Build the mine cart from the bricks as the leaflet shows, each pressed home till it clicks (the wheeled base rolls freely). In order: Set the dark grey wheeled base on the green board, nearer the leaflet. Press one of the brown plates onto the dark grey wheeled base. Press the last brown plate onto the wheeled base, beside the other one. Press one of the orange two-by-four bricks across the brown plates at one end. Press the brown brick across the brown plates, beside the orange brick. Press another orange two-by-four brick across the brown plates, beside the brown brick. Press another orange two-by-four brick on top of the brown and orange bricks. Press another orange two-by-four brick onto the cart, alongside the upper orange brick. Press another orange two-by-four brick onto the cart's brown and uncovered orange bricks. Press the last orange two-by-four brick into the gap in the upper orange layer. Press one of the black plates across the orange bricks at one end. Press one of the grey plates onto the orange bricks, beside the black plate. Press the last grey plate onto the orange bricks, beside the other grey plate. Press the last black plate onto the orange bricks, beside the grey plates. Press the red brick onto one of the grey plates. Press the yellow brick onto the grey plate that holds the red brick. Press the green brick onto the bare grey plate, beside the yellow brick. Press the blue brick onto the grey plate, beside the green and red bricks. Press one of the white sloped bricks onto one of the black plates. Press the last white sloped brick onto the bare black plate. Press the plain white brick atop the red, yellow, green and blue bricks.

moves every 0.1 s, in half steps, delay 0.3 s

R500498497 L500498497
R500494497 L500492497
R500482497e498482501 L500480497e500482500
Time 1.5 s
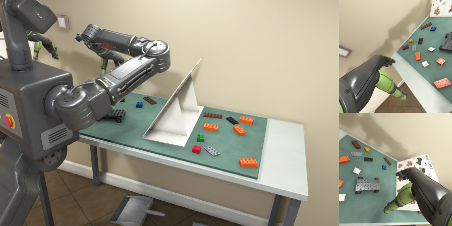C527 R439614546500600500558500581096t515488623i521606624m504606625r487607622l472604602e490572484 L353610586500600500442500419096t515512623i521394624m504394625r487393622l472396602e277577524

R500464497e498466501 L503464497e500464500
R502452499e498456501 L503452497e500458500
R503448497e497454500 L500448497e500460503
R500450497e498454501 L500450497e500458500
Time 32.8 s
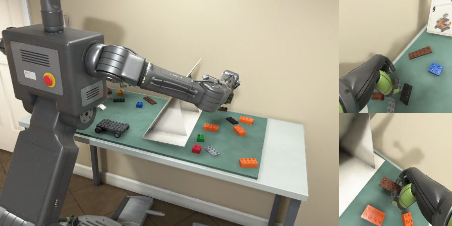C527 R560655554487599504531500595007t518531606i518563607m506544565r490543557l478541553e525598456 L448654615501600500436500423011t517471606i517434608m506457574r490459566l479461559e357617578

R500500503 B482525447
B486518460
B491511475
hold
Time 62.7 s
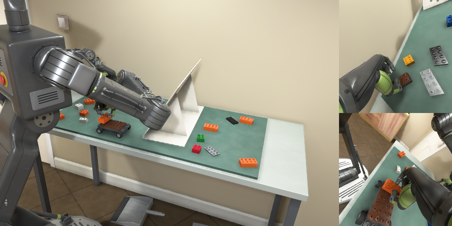C527 R431658536500600500407499537007t518531607i518563608m507545563r490543556l478542551e490615463 L417664642501600500414501450011t518472607i518434608m507457574r491459566l478461559e331608590

R508502494501492499500 L480516492500492503500
R507500496501494499500 L486516495
R507500496500496500500 L493514496500498500500
R504502496 L498510496
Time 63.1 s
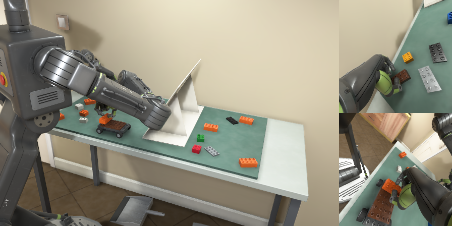C527 R432658536500600500406500534007t518531607i518563608m507545563r490543556l478542551e490615463 L414666642501600500415500447011t518472607i518434608m507457574r491459566l478461559e329608589

R501504499 L501508496
R500506497
R500506497
R498506496 L499498499
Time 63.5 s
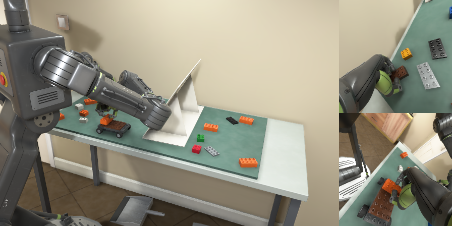C527 R433659535500600500405500531007t518531607i518563608m507545563r490543556l478542551e490615463 L412670641500600500416500445011t518472607i518434608m507457574r491459566l478461559e328610588

hold
hold
hold
hold
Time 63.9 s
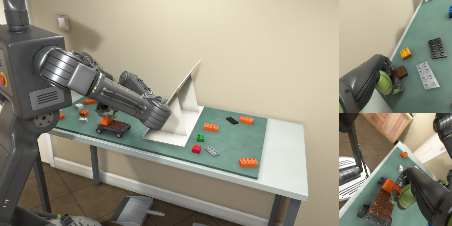C527 R433659535500600501405500531007t518531606i518563607m507545563r490543556l478542551e490615463 L412670641500600500416500445011t518472607i518434607m507457574r491459566l478461559e328610588

R500500497 Lt500495500i500504501
R500496497
R500494497500498500500 Lt500497500i500502501
R498494496t500506498i501494498 Lt500498499i500502499
R498500496t500504498i501495498 Lt501495497i501504497m500500497r499500497l501500498
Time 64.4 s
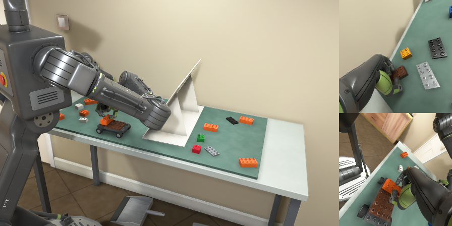C527 R433659535500600500405500531007t518531607i518563607m507545563r490543556l478542551e490615463 L412670641500600500416500445008t518470607i518436608m507457574r491459566l478461559e328610589

R500506497 Lt501493496i501507496
Lt501494497i501505498m500500497l501499497
R500502497t500505498 Lt500496498i500504499m500500497r500500497
Rt500506498i501494498 Lt500497499i500503499m500500497l500500498
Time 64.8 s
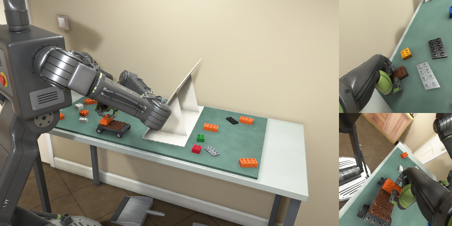C527 R433659535500600500405500530007t517531607i518563608m507545563r490543556l478542551e490615463 L412670641500600500416500445007t517469607i518437608m507457573r490459565l479461559e328610588

Rt500507497i501494497 Lm500500497r500500497l500500498
Rt500508497i501493497 Lm500500497r500500497l500500498
Rt500509496i501492496 Lm500500497r500499498l500499498
hold
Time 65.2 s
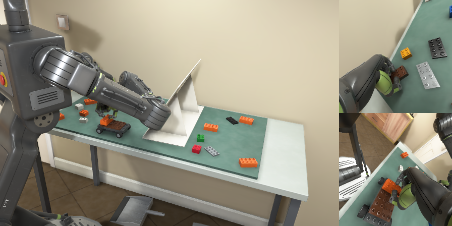C527 R433660535500600500405500530008t518531607i518562607m507545563r490543556l478542551e490615463 L412670641500600500416500445007t518469606i518437607m507456569r490460561l479460555e328610588

R501508496
R501516496499500499500
R503524494
R503530491
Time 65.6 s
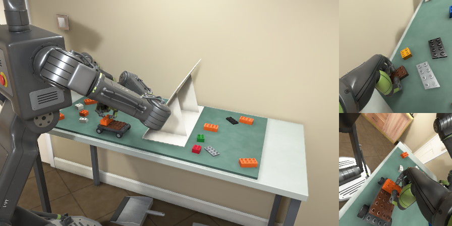C527 R433660535500600500405500530008t517531606i518563607m507545563r490543556l478542551e490615463 L412670641500600500416500445007t518469606i518437607m507456566r490459559l478459553e328610588

R504536490
R504534490496500499500
R504534490
R503532491 Lm500499500r500499499
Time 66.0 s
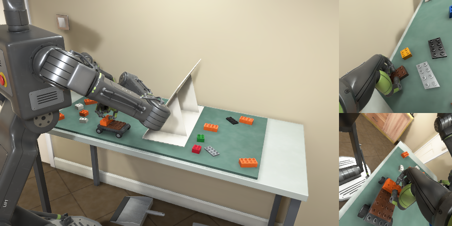C527 R433661535500600501405500531008t518531605i518564606m507545563r490543556l478542551e489616463 L412670641500600500416500445007t518469606i518437607m507456565r490459559l478459553e328610588

R503520491
R503508494500500497500
R501502496 L501498499t500496498i501504498m500500499l500500499
R500498497500500500500 Lt500495498r500499499
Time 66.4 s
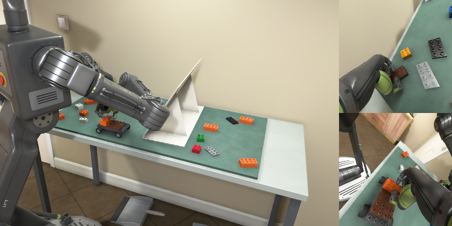C527 R433661535500600500405500531008t518532604i518564605m507545563r490543556l478542551e489616463 L412670641500600500416500445007t518469606i518437607m507456565r490459559l478459553e329610588

R500498497 Lt500494498i501505498m500500498r500499498l500499498
hold
Lt500497499i500503499
Ll501500500
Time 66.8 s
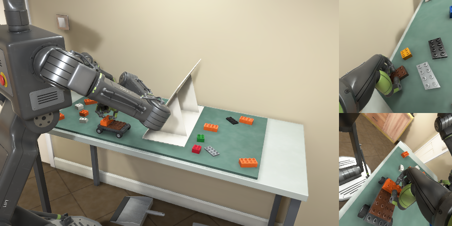C527 R433661535500600500405500531007t517531606i518563607m507545563r490543556l478542551e489616463 L412670641500600500416500445007t518469606i518437607m507456564r490457557l478459552e328610589

Rt501507497i501494498 L500496497m500500501r500500501l501501501
R500498497t500502499i500498499 L500486497
R500496497t500499500i500501500 L501472493
R501486499t500498500i500502500 L508462474500506500500
R506472497501502501500t500498500 L515458451500512500500
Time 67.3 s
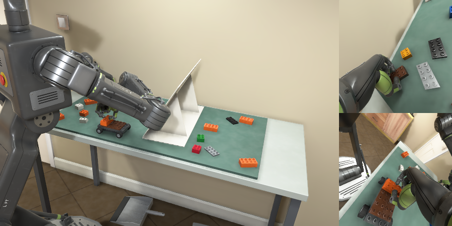C527 R433661535500600500405500531008t517531606i518563607m507545563r490543556l478542551e489616463 L412670641500600500416500445007t517469607i518437608m507456564r490457557l479459552e328610589

R517458497501508501500t500498500m500500501r500500501l500500501 L520464429500518500500
R531446499500516500500i500501500m500499505r500499502l501498503 L525474409500522500500t500496498i501504498
R550434500500524500500m500498507r500498506l501497504 L528482400500524500500
R562426501500532500500m500499507r500499504l500499504 L528486397500524500500t500495498i501505498m500500499r500500499l500499499
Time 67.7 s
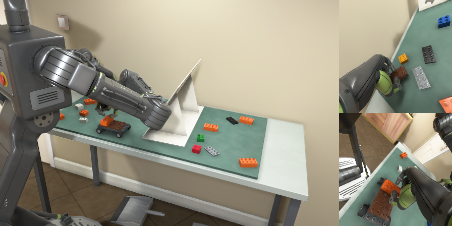C527 R435655535500600500406500533010t517529606i518565607m507545563r490543556l478542551e491614462 L415662632500600500412500452007t517469607i518437608m507456564r490457557l479459552e325607589

R568426500500536500500m500500506l500500502 L528486397500524500500t500494497i501506497
R568426500500536500500r500498503l500500502 L529484399500526500500
R569426499500534500500m500500503r500498504e523454472 L529484399500526500500
R569426499500534500500 L528486397499524501500i501507497m500499499e520508502
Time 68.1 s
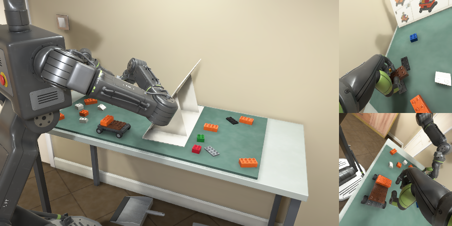C527 R446642536500600500414500550011t517528606i518565607m507543570r490541561l478540556e495608458 L420659612500600500406500467007t517469607i518437608m507456564r490457557l478459552e323608588

R569426502500536500500r500500502l501500502 L528486397497526500500
R569426502500536500500r500501501 L528484400499526499500
R568426500499536499500r500501501 L529484399500524500500t500493497r499500499
R569424502499536499500l500500501 L528484397500524500500
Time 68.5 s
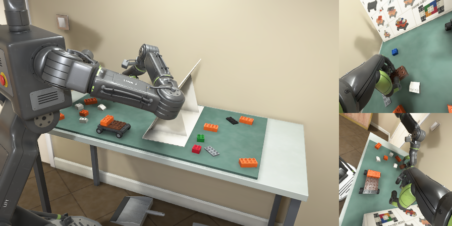C527 R461626536499600500430499572011t517528606i518565607m507543574r490539565l478540557e500598451 L426656590500600500401500486008t517469607i518437608m507455563r490457556l478458551e326610588

R568426500501534499500 L526486399499526499500
R568428500501534499500l500499501 L528486400499524499500
R562432501499532499500 L529486399500524500500
R554440501500530500500 L528488400499524501500
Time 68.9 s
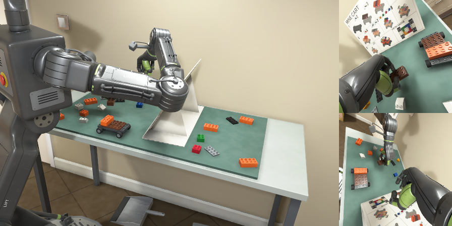C527 R479607537500600500455499590011t517528606i518565607m507543574r490540566l479540559e503588447 L433653565500600500400500508008t517469607i518437608m507455562r490457556l478458551e336615587

R542452501500524500500 L524492407499520501500
R533466500500518500500 L520494417500516500500
R521482501501512499500 L516498430499514499500
R511494500500506497500 L512502446499510499500
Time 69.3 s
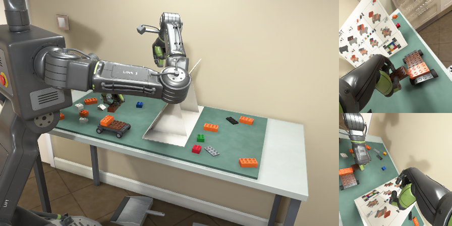C527 R491595537499600500476500597011t517528606i518565607m507543574r490540566l479539560e504581447 L440651544499600500403499525008t517469607i518437608m507455562r490457556l478458551e351620584

L506508467500506500500
L502510483
R496500502500500500500
hold
